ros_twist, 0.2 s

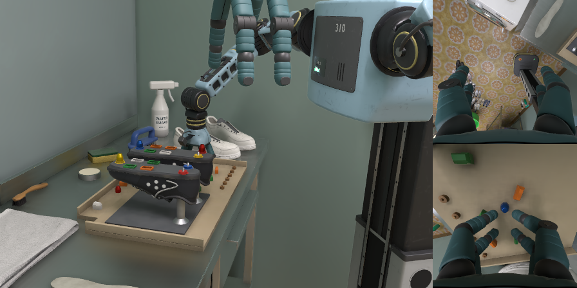R 317 -431 949, -5 -6 -100, 75 -66 0, 21, tips 18 -19 131, 19 19 131, -19 19 131, -19 -19 131. L 430 387 1362, 0 0 -100, 0 -100 0, 112, tips 19 66 131, 19 -66 131, -19 -66 131, -19 66 131. Base. Camera 574 853 1413, -23 -93 -28, -97 23 3

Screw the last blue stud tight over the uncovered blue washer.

right_twist: {linear: {x: 0.000, y: 0.000, z: 0.000}, angular: {x: 0.00, y: 0.00, z: 0.00}}
right_gripper: {position: 0.021}
right_thumb: {thumb_x: 0.000, thumb_y: 0.000, thumb_z: 0.000}
right_index: {index_x: 0.000, index_y: 0.000, index_z: 0.000}
right_middle: {middle_x: 0.000, middle_y: 0.000, middle_z: 0.000}
right_ring: {ring_x: 0.000, ring_y: 0.000, ring_z: 0.000}
left_twist: {linear: {x: 0.000, y: 0.000, z: 0.000}, angular: {x: 0.00, y: 0.00, z: 0.00}}
left_gripper: {position: 0.112}
left_thumb: {thumb_x: 0.000, thumb_y: 0.000, thumb_z: 0.000}
left_index: {index_x: 0.000, index_y: 0.000, index_z: 0.000}
left_middle: {middle_x: 0.000, middle_y: 0.000, middle_z: 0.000}
left_ring: {ring_x: 0.000, ring_y: 0.000, ring_z: 0.000}
cmd_vel: {linear: {x: 0.000, y: 0.000}, angular: {z: 0.00}}
